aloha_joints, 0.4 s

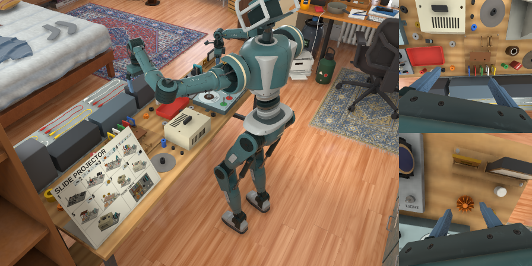R joints 72 32 -86 56 -100 77 -15, 586 -274 45, 1 0 -100, 63 -77 0, 64. L joints 129 81 -114 98 98 -103 16, 391 467 301, 0 0 -100, 1 100 0, 110. Torso joints 447. Base. Camera -797 1195 1201, 55 -51 -67, -69 -73 -1
[2.252, 1.415, -1.997, 1.716, 1.707, -1.804, 0.285, 1.00, 1.264, 0.565, -1.494, 0.984, -1.738, 1.347, -0.259, 0.58, 0.447, 0.000, 0.000, 0.000]

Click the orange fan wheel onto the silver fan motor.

[2.253, 1.415, -1.997, 1.716, 1.707, -1.804, 0.285, 1.00, 1.223, 0.527, -1.504, 0.916, -1.749, 1.302, -0.283, 0.58, 0.447, 0.000, 0.000, 0.000]
